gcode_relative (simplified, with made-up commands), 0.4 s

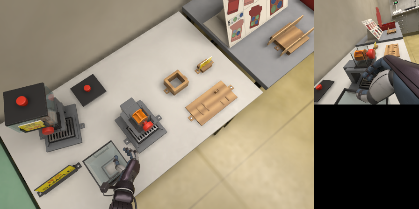R 299 -618 932, 55 -65 -53, -77 -64 0, 27, tips 13 21 104, 18 59 105, 3 61 105, -11 60 102, -23 62 92. Base. Camera 163 -469 1791, 2 -37 -93, -100 -4 -1

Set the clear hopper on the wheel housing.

G91 G1 X5.8 Y-7.3 Z-23.4 A0.0 B0.0 C0.0 S17.6
M100 (thumb) -0.4 -1.6 0.4
M100 (index) 0.0 -0.7 -0.2
M100 (middle) 0.0 -2.8 0.4
